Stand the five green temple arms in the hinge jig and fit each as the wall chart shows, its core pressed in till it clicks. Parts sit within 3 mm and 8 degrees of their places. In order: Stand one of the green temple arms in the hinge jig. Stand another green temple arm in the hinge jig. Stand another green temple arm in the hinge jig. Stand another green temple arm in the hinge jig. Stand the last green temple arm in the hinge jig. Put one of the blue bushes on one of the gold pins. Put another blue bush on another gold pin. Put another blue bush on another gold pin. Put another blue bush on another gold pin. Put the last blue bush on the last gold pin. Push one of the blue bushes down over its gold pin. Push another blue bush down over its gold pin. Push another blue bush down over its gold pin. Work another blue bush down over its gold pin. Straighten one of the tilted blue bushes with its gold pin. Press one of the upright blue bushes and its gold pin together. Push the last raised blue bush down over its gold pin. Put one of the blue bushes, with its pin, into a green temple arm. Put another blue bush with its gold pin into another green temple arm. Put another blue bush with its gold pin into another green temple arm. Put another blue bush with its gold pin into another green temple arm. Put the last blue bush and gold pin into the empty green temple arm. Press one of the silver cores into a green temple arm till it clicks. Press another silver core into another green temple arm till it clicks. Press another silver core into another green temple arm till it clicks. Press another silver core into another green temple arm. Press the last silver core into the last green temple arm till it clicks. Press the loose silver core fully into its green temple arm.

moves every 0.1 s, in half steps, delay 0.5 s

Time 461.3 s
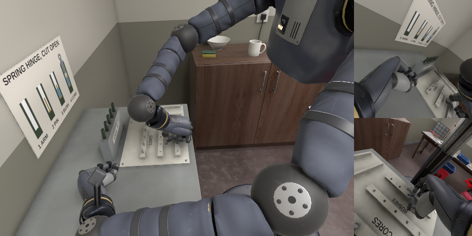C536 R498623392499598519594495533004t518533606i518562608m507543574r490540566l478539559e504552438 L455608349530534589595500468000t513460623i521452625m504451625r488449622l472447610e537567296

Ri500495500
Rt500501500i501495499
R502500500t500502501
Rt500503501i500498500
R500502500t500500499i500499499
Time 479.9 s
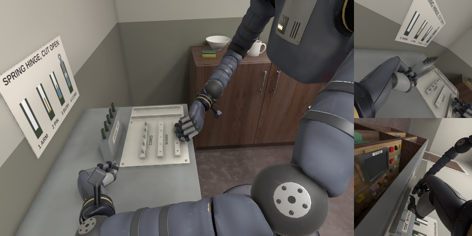C536 R494619394411541479523499403005t518533606i518560608m507544570r490541562l478540556e565583498 L455608349530534589595500468000t513460623i522452625m504451625r488449622l472447610e537567296

Rr500499501
Rr500499501 Li500498500
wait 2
R504498502
R510496503
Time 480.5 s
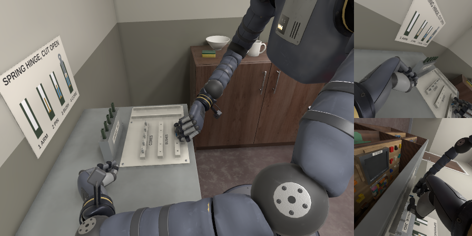C536 R494619394411541479523499403005t518532606i518562608m507543574r490540566l479539559e565583498 L455608349530534589595500468000t513461623i522452625m504451625r488449622l472447610e537567296

R514492503498504498500
R516488503496510496500 Li500498500
R514484499490516493500
R508480498485524489500
R506480498485528487500 Li500498500
R504482498485530487500
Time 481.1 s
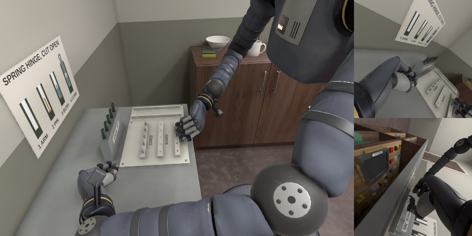C536 R496619395411541480522499402005t518532606i518562608m507543574r490540566l479539559e567583498 L455608349530534589595500468000t513461623i521452625m504451625r488449622l472447610e537567296

R502484500483532487500
R500488500483530487500
R500492498483530487500 Li501498500
R498494498483530485500
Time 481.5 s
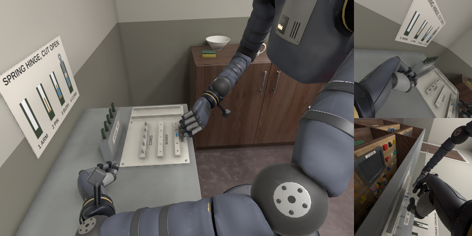C536 R499614395413548492502487401005t518532606i518562608m507543574r490540566l479539559e578587492 L455608349530534589595500468000t513461623i521452625m504451625r488449622l472447610e537567296

R498496498483530485500
R498494498485530487500e544508429 Li500497500
R498494498485530487500e529506440
R496494498483530487500e512506455
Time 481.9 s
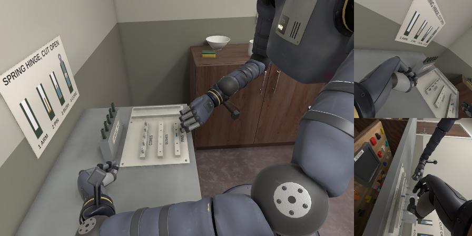C536 R499613395418557505477475406005t518532606i518562608m507543574r490540566l479539559e591592480 L455608349530534589595500468000t513461623i521452625m504451625r488449622l472447610e537567296

R496496498483530487500e500506464
R496494498483530487500e492506468
R496494500483530485500e486506473
R496494500483530485500e479508477
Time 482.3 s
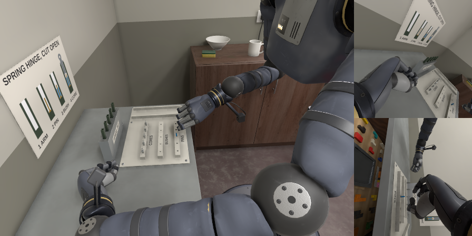C536 R498612395426566514456469416005t518532606i518562608m507543574r490540566l479539559e600594465 L455608349530534589595500468000t513460623i521452625m504451625r488449622l472447610e537567296

R496494498483530487500e475508479
R496496500485530487500e471508480
R496496500485530485500e467508482
R496494500483530485500e463508482
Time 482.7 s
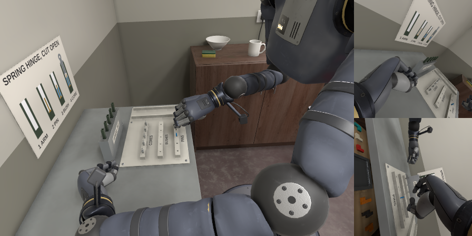C536 R498611396438576520435464433005t518532606i518562608m507543574r490540566l479539559e599596458 L455608349530534589595500468000t513460623i521452625m504451625r488449622l472447610e537567296

R494494500483530487500e461506484
R494496502485530487500e457506484
R496496502483530485500e455506484
R496496502483530485500e455504486
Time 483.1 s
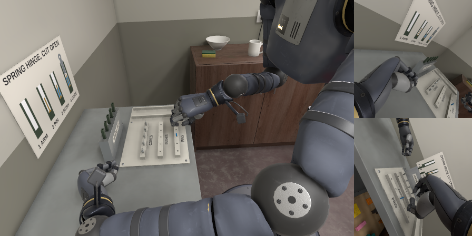C536 R498610396452584523418465454005t518532606i518562608m507543574r490540566l479539559e593597454 L455608349530534589595500468000t513460623i521452625m504451625r488449622l472447610e537567296

R496494502483530485500e453500487
R496494502485530485500e457500484
R496496502485530485500
R496496502483530487500e478498471
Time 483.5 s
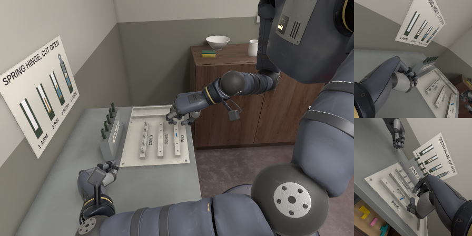C536 R497610396466592521407470479005t518532606i518562608m507543574r490540566l479539559e584599451 L455608349530534589595500468000t513460623i521452625m504451625r488449622l472447610e537567296

R496496502483530487500e463498486
R494496502483528485500e456496492
R494496502483528485500e461496490
R496498504485528487500t500504500i500496500e469496488
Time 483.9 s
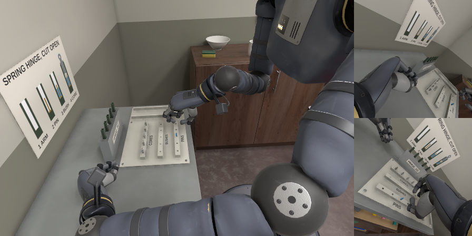C536 R497609396483597514402482508005t518532606i518562608m507543574r490540566l479539559e576599446 L455608349530534589595500468000t513460623i521452625m504451625r488449622l472447610e537567296

R498502502489522491500t500505500e478496493
R500504500494514492500i500495500
R500508502496508496500i501495500e490498507
R500514502t500501500i501495500e489500517
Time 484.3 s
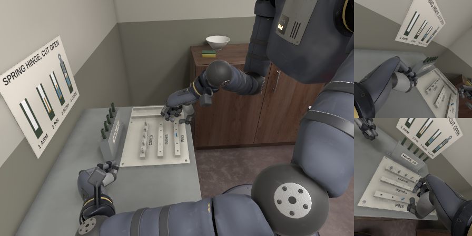C536 R496608396494600505404493528005t518532606i518562608m507543574r490540566l479539559e568598444 L455608349530534589595500468000t513460623i521452625m504451625r488449622l472447610e537567296

R498516502t500501500i501495500e495500514
R500514500t500502500
R500514500t500504500i500498500
R500514500t500504500
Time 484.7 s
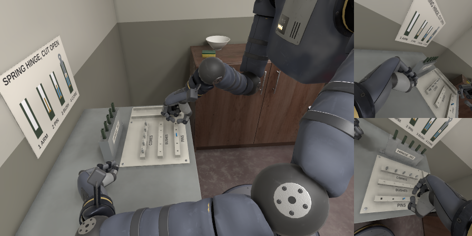C536 R496609396500600499409500540000t518537606i519556608m507543574r490540566l479539559e564597443 L455608349530534589595500468000t513460623i521452625m504451625r488449622l472447610e537567296

R500514500t500504500
R500514500t500502498i500497498m500500499r500500499l500500499
R500514500m500500497r500500497l500500498 Li500498500
R500514500l501500497
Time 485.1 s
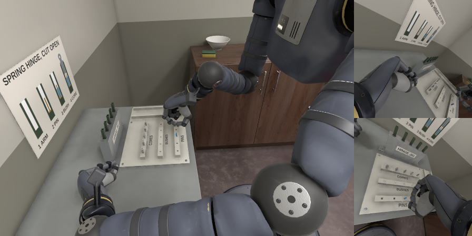C536 R496613396500600499409500540000t518539607i519552608m507543574r490540566l479539559e564597445 L455608349530534589595500468000t513460623i521452625m504451625r488449622l472447610e537567296

R500512500m500500497r500500497
R500512500m500500497r500501498l500501498
R500510500r500501498
R502506502
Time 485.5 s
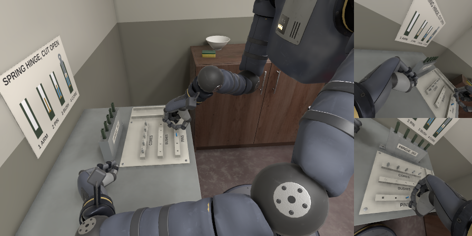C536 R496616396500600499409500540000t517540606i519551608m507543573r490540565l478539558e565598446 L455608349530534589595500468000t513460623i521452625m504451625r488449622l472447610e537567296

hold
R500500500
hold
hold
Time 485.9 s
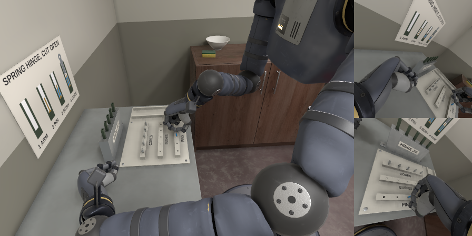C536 R496619396500600499409500540000t517540606i519551608m507543569r490541561l478540556e566598446 L455608349530534589595500468000t513460623i521452625m504451625r488449622l472447610e537567296

hold
R500502500
R498502500
hold
R500502500
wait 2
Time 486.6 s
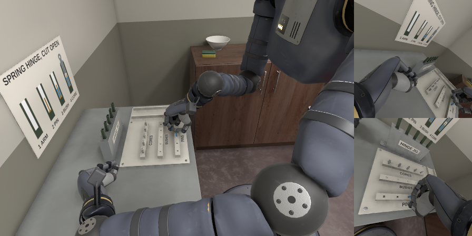C536 R496619396500600499409500540000t517540606i519551608m507543569r490541561l478540555e566598447 L455608349530534589595500468000t513460623i521452625m504451625r488449622l472447610e537567296

hold
Ri501498499
Rt501501499
hold
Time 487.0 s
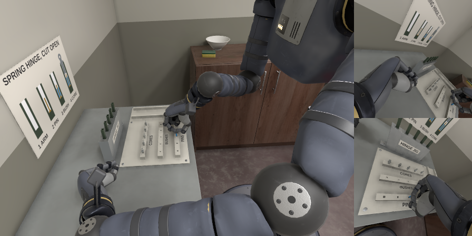C536 R496619396500600499409500540000t517540606i519551608m507543569r490541561l478540555e566598447 L455608349530534589595500468000t513460623i521452625m504451625r488449622l472447610e537567296

hold
Rt500502499 Lt501498499
R500500502
hold
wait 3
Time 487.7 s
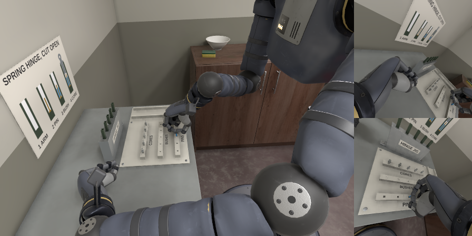C536 R496619396500600499409500540000t518539606i520551608m507543568r490541561l478540555e566598447 L455608349530534589595500468000t513461623i521452625m504451625r488449622l472447610e537567296

hold
Lt501497500
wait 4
R500498502
hold
R500502500
R502504500
R502504500
R500504500
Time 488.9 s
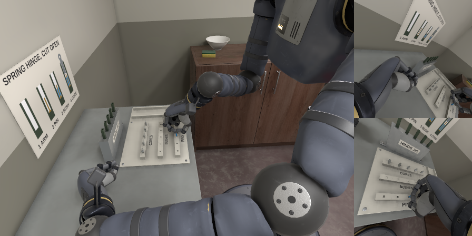C536 R496619397500600499409500540000t517539606i520551608m507543568r490541561l478540555e566598447 L455608349530534589595500468000t513461623i521452625m504451625r488449622l472447610e537567296

R500506500
R500508502
R502510502 Lt501498499
Ri500497500
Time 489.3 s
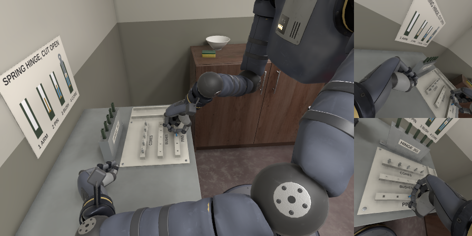C536 R496620397500600499409500540000t517539606i520551607m507543568r490541561l478540555e567598447 L455608349530534589595500468000t513461623i521452625m504451625r488449622l472447610e537567296

Rt500503500i499498500
hold
hold
hold
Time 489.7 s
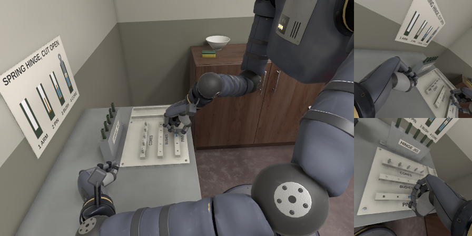C536 R496620397499600499409500540000t517539605i520550606m507543568r490541561l478540555e567598447 L455608349530534589595500468000t513461623i521452625m504451625r488449622l472447610e537567296

R500512502
R500514502i500498500
R502518502
R502520502
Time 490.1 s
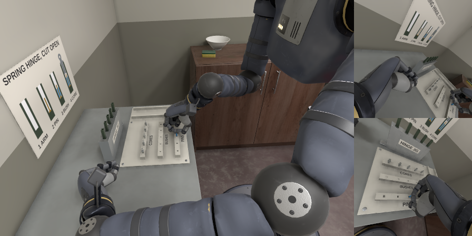C536 R496620397499600499409500540000t517540605i519550606m507543568r490541561l478540555e567598447 L455608349530534589595500468000t513461623i521452625m504451625r488449622l472447610e537567296

R502522502
R502524504
R502526504
hold
